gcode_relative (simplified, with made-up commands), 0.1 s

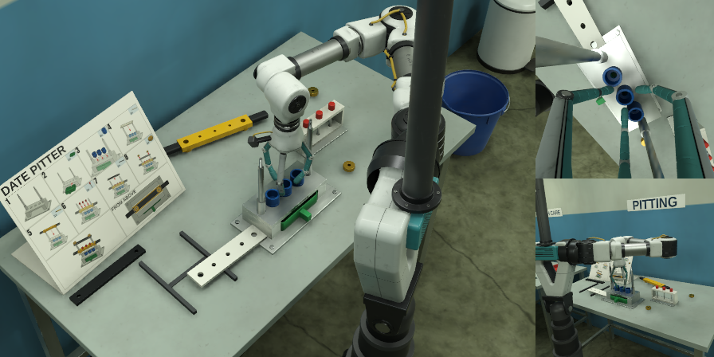R 352 -247 96, 1 -1 -100, 19 -98 1, 47, tips 0 -30 199, 26 15 199, -26 15 199. Base. Camera -115 945 1503, 27 -62 -74, -92 -39 0

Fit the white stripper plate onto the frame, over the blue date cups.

G91 G1 X10.1 Y-3.8 Z16.0 A0.0 B0.0 C1.8 S75.9
M100 (thumb) 0.0 -5.9 0.0
M100 (index) 4.7 2.9 0.1
M100 (middle) -4.7 2.9 0.0
